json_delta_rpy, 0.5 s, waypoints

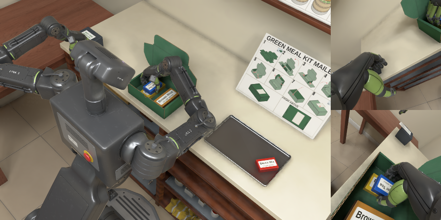R 434 176 899, 0 0 -100, -6 100 0, 58, tips 15 10 124, 21 83 125, 4 83 125, -13 83 122, -28 84 109. L 279 477 1000, 0 -1 -100, -100 -5 0, 70, tips 15 -4 125, 21 -89 125, 4 -89 125, -13 -89 122, -27 -88 110. Base. Camera -383 -637 2084, 49 43 -76, 70 -72 5

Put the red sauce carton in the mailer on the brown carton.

{"right": {"position": {"x": -7.6, "y": -13.0, "z": 49.2}, "rotation": {"roll": 0.0, "pitch": 0.3, "yaw": 0.0}, "thumb": {"thumb_x": 0.0, "thumb_y": -1.6, "thumb_z": 0.0}, "index": {"index_x": 0.0, "index_y": 2.4, "index_z": 0.0}, "middle": {"middle_x": 0.0, "middle_y": 2.9, "middle_z": 0.0}, "ring": {"ring_x": 0.0, "ring_y": 3.3, "ring_z": 0.0}, "little": {"little_x": 0.1, "little_y": 3.3, "little_z": -0.6}}, "left": {"position": {"x": -0.2, "y": 0.2, "z": -0.1}, "rotation": {"roll": 0.0, "pitch": -0.1, "yaw": 0.0}, "thumb": {"thumb_x": 0.0, "thumb_y": 0.1, "thumb_z": 0.0}, "index": {"index_x": 0.0, "index_y": -0.2, "index_z": 0.0}, "middle": {"middle_x": 0.1, "middle_y": 0.2, "middle_z": 0.0}, "ring": {"ring_x": 0.0, "ring_y": -0.2, "ring_z": 0.0}, "little": {"little_x": -1.0, "little_y": -3.5, "little_z": -1.4}}, "base": {"forward": -0.3, "left": 0.3, "turn_left": 0.0}}
